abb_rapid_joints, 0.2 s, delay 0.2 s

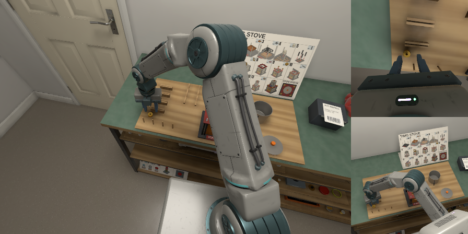R joints -27 45 22 93 -22 47 50, 469 376 66, 0 0 -100, 15 -99 0, 40. Torso joints 528. Camera -5 165 710, 57 11 -81, 19 -98 0
MoveAbsJ [-27.2,44.6,22.5,93.2,-21.9,46.7,50.3], vmax, fine, tool0;
g_MoveTo 39.9;
Set_torso [528.4];

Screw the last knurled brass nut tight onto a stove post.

MoveAbsJ [-27.0,47.1,24.1,92.1,-24.7,46.3,49.3], vmax, fine, tool0;
